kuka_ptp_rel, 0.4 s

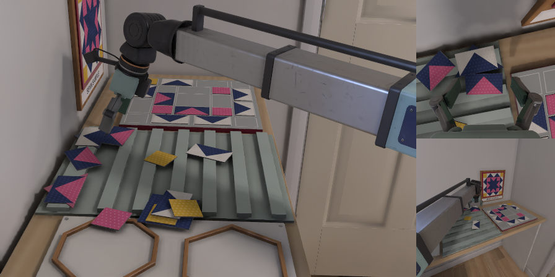R joints -3 93 186 184 10 -74 152, 949 81 49, 31 18 -93, 50 -87 0, 96. Torso joints 546. Base. Camera 141 730 510, 57 -70 -44, -76 -65 4

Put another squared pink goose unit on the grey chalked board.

PTP_REL {A1 -0.13, A2 -0.16, A3 -0.1, A4 -0.1, A5 -0.05, A6 0.19, A7 0.11}
